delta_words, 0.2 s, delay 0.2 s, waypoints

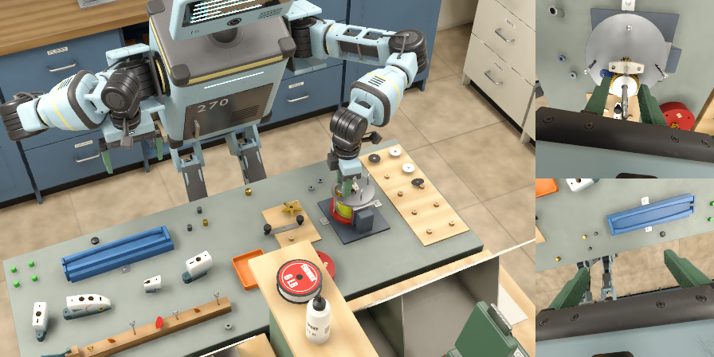R -338 1135 1191, -1 100 -1, -93 -1 -38, 110. L 173 1309 1267, 0 100 0, 22 0 -98, 41. Base. Camera 1424, -1 71 70, 100 2 0

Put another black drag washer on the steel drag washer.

R up 1 L up 28 B499500500
